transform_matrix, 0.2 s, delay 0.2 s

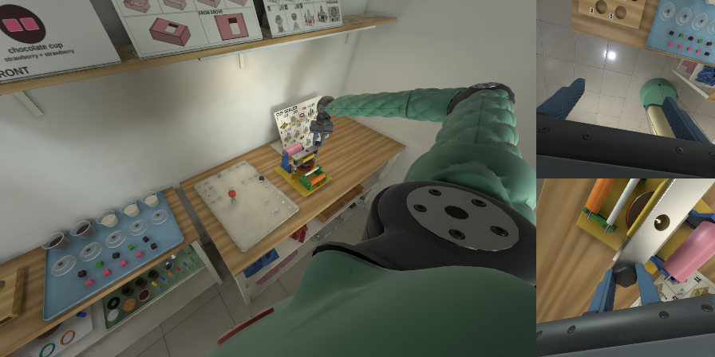R 626 -782 208, 0 1 -100, 67 74 0, 29. L 625 635 594, 0 0 -100, 0 -100 0, 110. Base. Head -38 47. Camera 121 -48 830, 54 -42 -73, -61 -79 0
right matrix: -0.739 0.674 0.000 0.626 0.674 0.739 0.006 -0.782 0.004 0.004 -1.000 0.208; gripper: 0.029
left matrix: 1.000 -0.001 -0.001 0.625 -0.001 -1.000 -0.001 0.635 -0.001 0.001 -1.000 0.594; gripper: 0.110
base: 0.000 0.000 0.000
head: -0.656 0.819

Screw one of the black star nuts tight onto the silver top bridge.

right matrix: 0.056 0.998 -0.006 0.627 0.998 -0.056 0.000 -0.784 -0.001 -0.006 -1.000 0.207; gripper: 0.000
head: -0.654 0.818
